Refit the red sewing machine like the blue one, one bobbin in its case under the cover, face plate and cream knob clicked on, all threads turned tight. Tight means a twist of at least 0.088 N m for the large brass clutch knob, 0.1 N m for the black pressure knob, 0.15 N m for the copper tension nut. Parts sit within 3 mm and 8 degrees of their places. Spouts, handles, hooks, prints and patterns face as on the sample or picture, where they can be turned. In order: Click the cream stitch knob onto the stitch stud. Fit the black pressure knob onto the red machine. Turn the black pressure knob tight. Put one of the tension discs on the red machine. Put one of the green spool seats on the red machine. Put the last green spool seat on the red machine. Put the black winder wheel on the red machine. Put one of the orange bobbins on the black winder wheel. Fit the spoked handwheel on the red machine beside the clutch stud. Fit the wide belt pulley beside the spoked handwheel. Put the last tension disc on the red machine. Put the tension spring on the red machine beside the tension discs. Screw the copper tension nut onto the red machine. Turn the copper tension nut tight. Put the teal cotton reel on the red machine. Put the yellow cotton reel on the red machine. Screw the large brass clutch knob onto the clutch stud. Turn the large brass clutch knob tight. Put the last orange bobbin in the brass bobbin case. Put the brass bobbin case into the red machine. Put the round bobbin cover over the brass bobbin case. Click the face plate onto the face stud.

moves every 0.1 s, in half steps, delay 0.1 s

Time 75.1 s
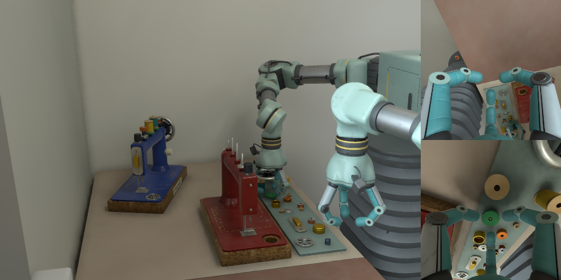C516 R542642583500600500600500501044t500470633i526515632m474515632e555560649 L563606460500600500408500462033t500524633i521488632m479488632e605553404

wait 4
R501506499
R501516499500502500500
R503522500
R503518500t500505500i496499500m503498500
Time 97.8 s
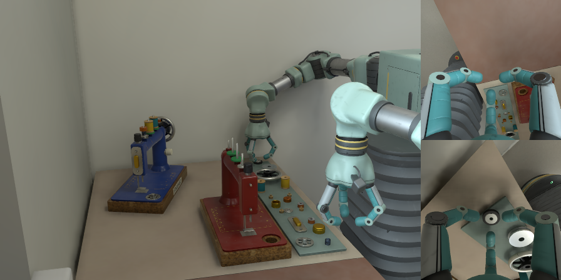C516 R542642665500600500550499414043t500470632i525515632m474514632e605558685 L563606461500600500408500462033t500524633i521488632m479488632e605553404

hold
R501496496
hold
hold
hold
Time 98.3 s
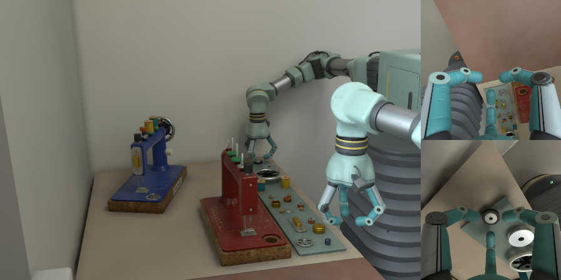C516 R542642664500600500550500413043t500470632i525515632m474514632e605558685 L563606461500600500408500462033t500524633i521488632m479488632e605553404

R503506500
R503516500
R504520498
R501516499t500502500i497498500m503498500
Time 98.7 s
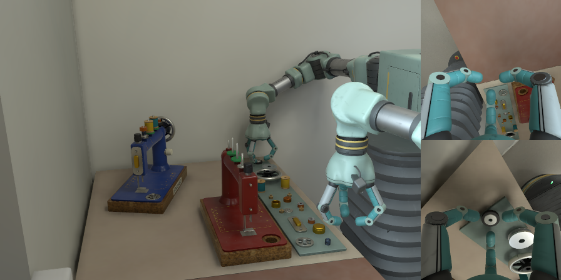C516 R542644665500600500550499413043t500470632i525515632m474514632e604558684 L563606461500600500408500462033t500524633i521488632m479488632e605553404

R503508500501500501500i496498500m504498500
R503504500t500504500i496498500
Rt500505500i496498500m504498500
Ri496498500m504498500
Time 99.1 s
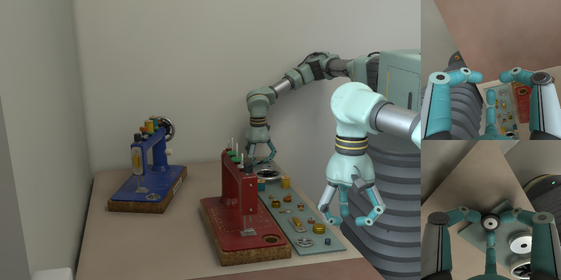C516 R542646665500600500550500413037t500472632i522513632m477513632e604559684 L563606461500600500408500462033t500524633i521488632m479488632e605553404

Rt500504500i496497500m504498500
R501494499t500498500i499499500m504498500
R501484499t500501499i496498498m504498498
R501470493t500505496i492495494m508495494
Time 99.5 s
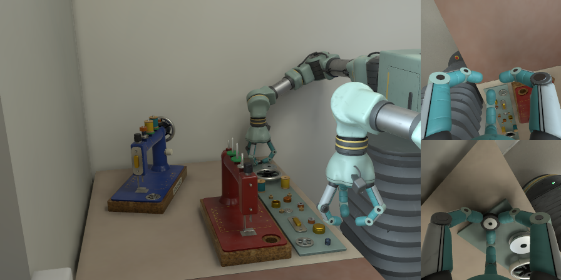C516 R542646664500600500550500413030t500476633i519511633m480511633e604559684 L563606461500600500408500462033t500524633i521488632m479488632e605553404

R496454469t500510495i488493492m511494492
R490442437
R482432399t500508496e453484486
R476428372e432480476
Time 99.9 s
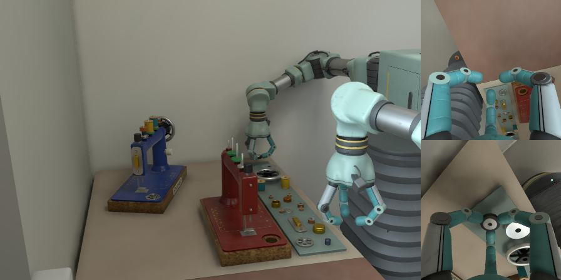C516 R541638658500600500550500413028t500477631i518510631m482510631e604558684 L563606461500600500408500462033t500524633i521488632m479488632e605553404

R473426358e417476467 Le499500501
R473428355e408476456
R474426357e402470448
R473424358499498499500
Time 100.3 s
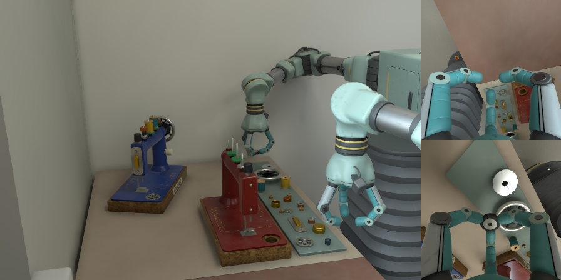C516 R536626634500600501550501413028t500477631i518510631m482510631e591554679 L562606461500600500408500461033t500524633i521488632m479488632e605553404

R471422360
R469418363
R463416366499498501500
R461412371
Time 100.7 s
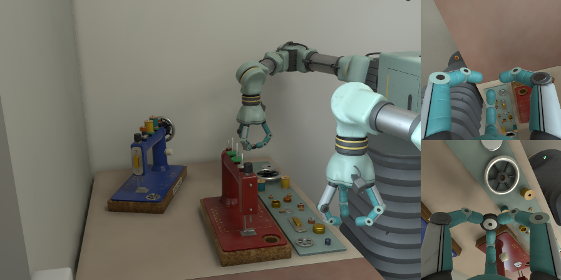C516 R530613609500600500551500414028t500477631i518510631m482510631e573548668 L562606461500600500408500462033t500524633i521488632m479488632e605554404

R457406376
R451402382
R447396386
R443402393500498500500
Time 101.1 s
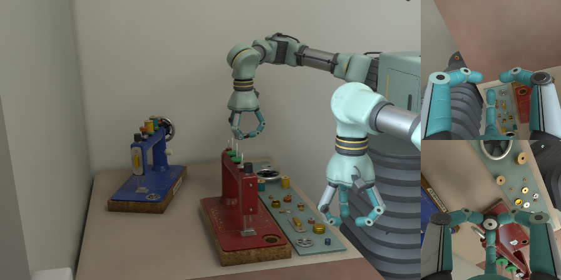C516 R521596587500600500551500414028t500477631i518510631m482510631e558539651 L563606461500600500408500462033t500524633i521488632m479488632e605554404

R445432400
R450474413
R466518442
R483538474
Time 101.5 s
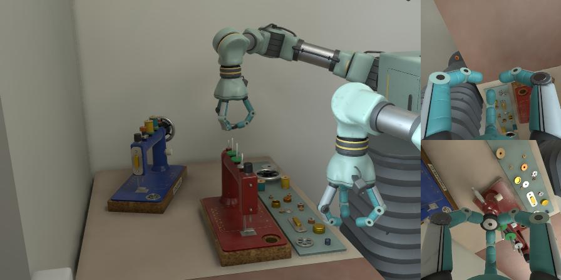C516 R511586570500600500552500415028t500477631i518510631m482510631e549530631 L563606460500600500408500462033t500524633i521488632m479488632e605554404

R497534497
hold
hold
hold
